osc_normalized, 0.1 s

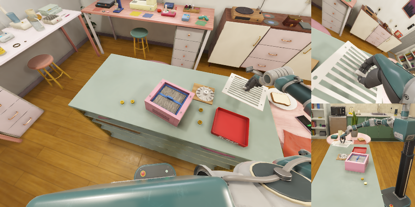R 524 -624 119, 1 1 -100, 77 -63 0, 10, tips 15 33 124, 24 58 125, 6 58 125, -10 43 56, -22 42 50. Base. Head -5 58. Camera 121 -13 667, 53 -4 -85, -9 -100 0

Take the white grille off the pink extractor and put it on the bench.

[0.002, -0.042, -0.066, 0.003, 0.002, -0.006, 1.00, 0.000, 0.000, 0.000, 0.000, 0.000, 0.000, 0.000, 0.000, 0.000, 0.000, 0.000, 0.000, 0.000, 0.000, 0.000, 0.000, 0.000, 0.000, 0.000, 0.000]
